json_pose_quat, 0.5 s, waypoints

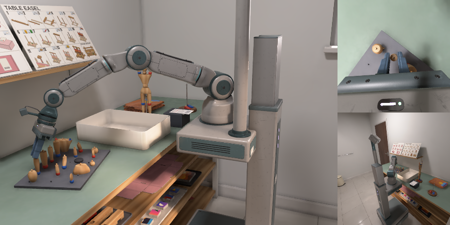R 597 560 95, 21 37 -90, 87 -50 0, 18. Base. Camera -362 1367 564, 42 -86 -27, -90 -43 -3
{"arm": {"position": [0.597, 0.560, 0.095], "rotation": [0.111, -0.845, -0.487, -0.191], "gripper": 0.018}, "base": [0.000, 0.000, 0.000]}

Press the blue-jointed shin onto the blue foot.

{"arm": {"position": [0.598, 0.559, 0.091], "gripper": 0.000}}
